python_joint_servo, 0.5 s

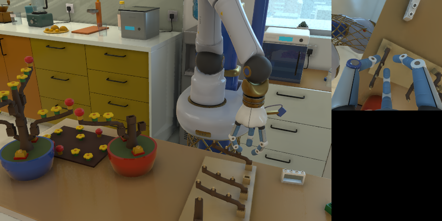R joints 0 24 39 120 -17 44 50, 366 217 95, -6 2 -100, 100 -1 -6, 33, tips 0 -24 146, 21 12 146, -21 12 146. Torso joints 504. Base. Camera 1198 289 585, -84 -35 -42, -39 92 1
arm.servo_j([-0.006, 0.420, 0.678, 2.095, -0.302, 0.772, 0.877])
arm.gripper.move(0.033)
arm.move_thumb(0.000, -0.024, 0.146)
arm.move_index(0.021, 0.012, 0.146)
arm.move_middle(-0.021, 0.012, 0.146)
torso.move(0.504)
base.move(0.000, 0.000, 0.000)

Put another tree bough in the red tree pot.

arm.servo_j([-0.049, 0.456, 0.649, 2.097, -0.336, 0.731, 0.925])
arm.move_index(0.021, 0.013, 0.146)
